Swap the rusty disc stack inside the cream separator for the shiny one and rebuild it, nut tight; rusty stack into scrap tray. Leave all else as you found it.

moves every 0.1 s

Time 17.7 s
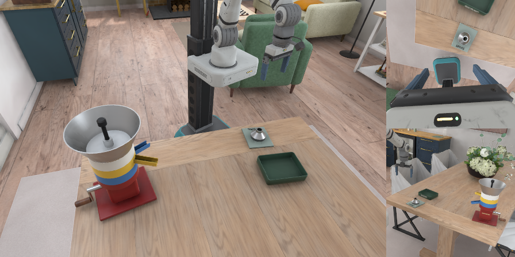C542 R583623473500600500417500444110e553522550

R500501500
B500500498
B500500493
B500500486
B500500475
R499501500 B500500465
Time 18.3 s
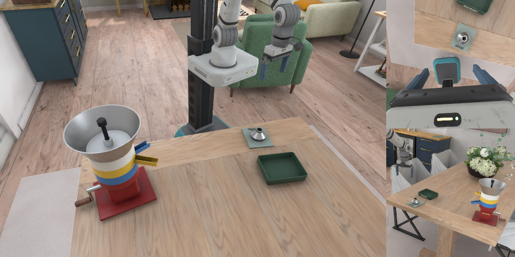C542 R581623472500600500416500446110e553522550

B500499455
B500499446
B500499437
R499501500 B500498428
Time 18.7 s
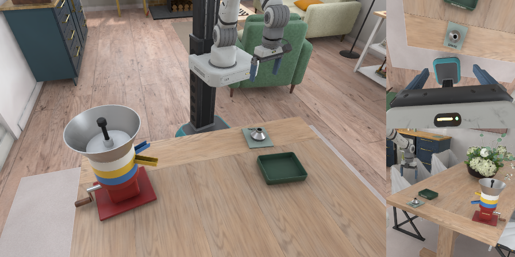C542 R570623468500600500411500454110e549522548

B500498420
R499501500 B500497411
B500496403
B500496397
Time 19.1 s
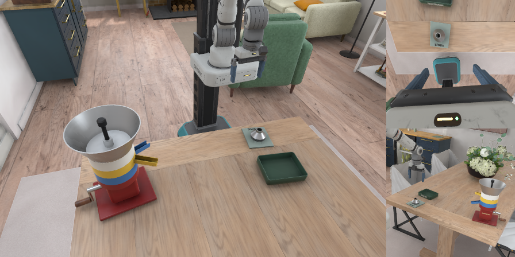C542 R550623464500600500405500469110e543522547

B500495393
B501493389
R499502499500501500500 B500493383
R499501500 B499493378
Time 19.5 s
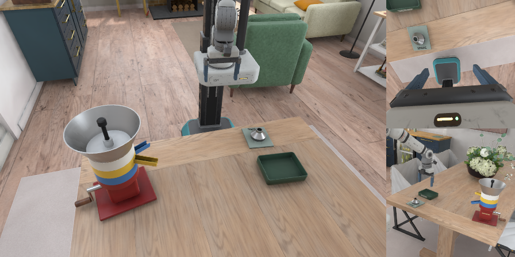C542 R524623464500600500400500491110e535522546

B499490378
B500487377
B499488375
B501486373
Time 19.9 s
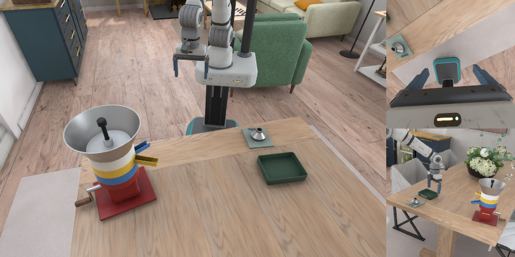C542 R494623473500600500402500518110e526523548

R499501500 B505481384
B501487392
B498489382
B504481393
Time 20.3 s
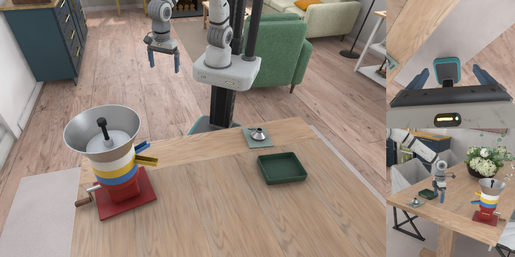C542 R466622490499600499411499545110e516522552

B505481408
B497484399
B508481392
B521478399
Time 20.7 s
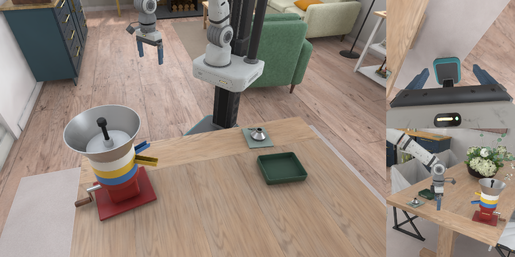C542 R445620510497600499423499563110e506523557

B502488421
R517499484 B498487419
B509482425
B502488444
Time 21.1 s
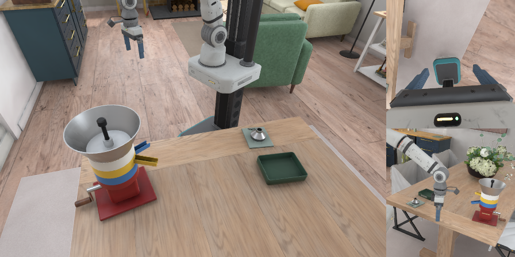C542 R425624525500600499435500576110e499523561

R508499497 B496489443
B502485450
B500483466
B495484466
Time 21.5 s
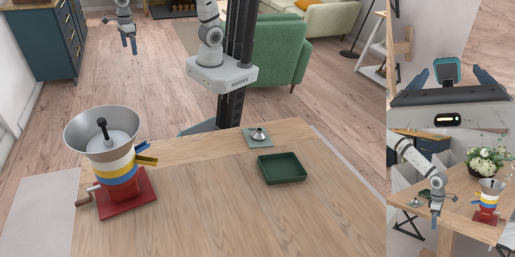C542 R421623536500600499443501582110e498523565

R507498493501499501500 B498483469
B501482479
B498483491
B502483497
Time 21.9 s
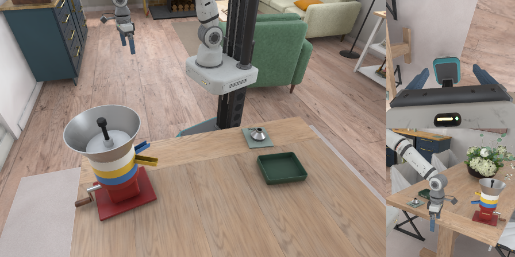C542 R419623539500600500447500584110e497523566

B509483506
R496503500 B516484522
R498503495 B523485538
B531486554
